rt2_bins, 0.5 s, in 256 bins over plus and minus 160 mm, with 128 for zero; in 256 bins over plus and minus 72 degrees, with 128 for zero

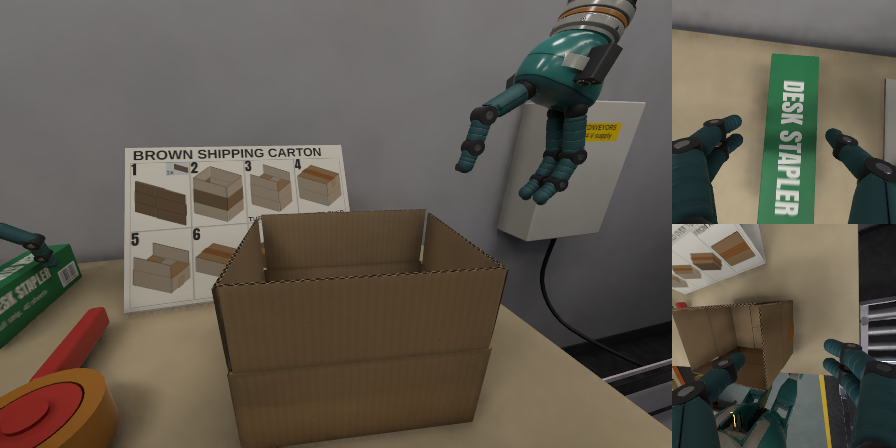R 518 -203 247, -3 36 -93, 9 -93 -36, 87, tips 0 -52 146, 12 51 147, -12 52 147. L 589 551 85, 40 14 -91, 32 -95 -1, 92, tips 0 55 146, 12 -54 147, -12 -54 147. Base. Head 0 20. Camera 201 0 300, 94 0 -34, 0 -100 0

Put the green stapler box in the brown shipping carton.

0 128 128 128 128 128 128 80 128 128 128 128 128 128 128 128 128 128 128 108 128 128 128 68 128 128 128 128 128 128 128 128 128 128 128 128 128 128
